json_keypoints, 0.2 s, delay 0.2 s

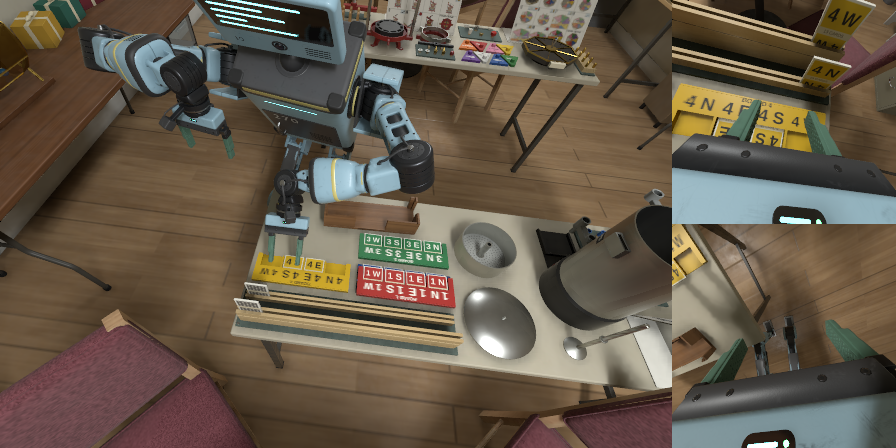R 409 -140 243, 0 0 -100, 0 -100 0, 110. L 582 136 83, 69 14 -71, 20 -98 -1, 62. Base. Camera 923 343 833, -55 -12 -83, -30 95 6
{"right": {"points": [408.8, -140.3, 362.8, 408.8, -75.4, 242.7, 408.8, -205.4, 242.8]}, "left": {"points": [499.1, 119.2, 167.5, 590.1, 96.2, 82.3, 574.0, 176.5, 82.8]}, "base": [0.0, 0.0, 0.000]}

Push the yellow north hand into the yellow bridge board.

{"right": {"points": [408.7, -140.4, 362.4, 408.8, -75.4, 242.4, 408.8, -205.4, 242.4]}, "left": {"points": [525.6, 72.2, 133.9, 633.8, 52.0, 71.0, 617.7, 132.4, 70.9]}}
